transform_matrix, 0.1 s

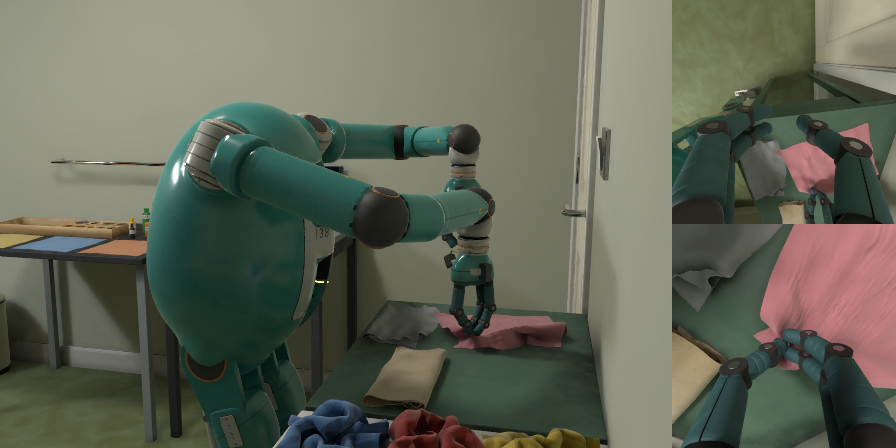R 443 -44 855, -1 0 -100, 70 72 -1, 0, tips 0 -4 146, 12 7 147, -12 6 147. L 388 283 957, 1 0 -100, 98 -17 1, 26, tips 0 23 145, 12 -21 146, -12 -21 146. Base. Camera 575 -1431 1299, -27 95 -17, 96 28 -1
right matrix: -0.718 0.696 -0.007 0.443 0.696 0.718 -0.002 -0.044 0.004 -0.006 -1.000 0.855; gripper: 0.000; thumb: 0.000 -0.004 0.146; index: 0.012 0.007 0.147; middle: -0.012 0.006 0.147
left matrix: 0.174 0.985 0.009 0.388 0.985 -0.174 -0.002 0.283 0.000 0.009 -1.000 0.957; gripper: 0.026; thumb: 0.000 0.023 0.145; index: 0.012 -0.021 0.146; middle: -0.012 -0.021 0.146
base: 0.000 0.000 0.000

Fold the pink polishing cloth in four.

right matrix: -0.736 0.677 -0.012 0.439 0.677 0.736 -0.002 -0.055 0.008 -0.010 -1.000 0.855; thumb: 0.000 0.011 0.139; index: 0.012 -0.003 0.142; middle: -0.012 -0.006 0.142
left matrix: 0.174 0.985 0.008 0.388 0.985 -0.174 -0.002 0.283 0.000 0.008 -1.000 0.957
